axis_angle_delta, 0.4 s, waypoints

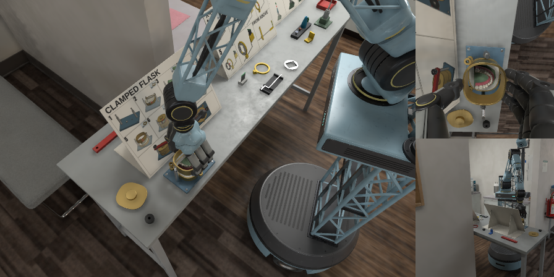R 541 311 89, -2 -1 -100, -96 29 2, 86, tips 0 -56 176, 30 49 178, 0 53 178, -30 49 178. Base. Camera 303 749 924, 20 -53 -83, -93 -36 0

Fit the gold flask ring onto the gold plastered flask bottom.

position: 0.1 0.0 -0.5; rotation: 0.64 0.26 -0.72 0.7; gripper: 7.1; thumb: 0.0 2.0 -0.2; index: 0.0 -1.1 -0.1; middle: 0.0 -1.7 -0.2; ring: 0.0 -0.9 -0.1
base: 0.0 0.0 0.0
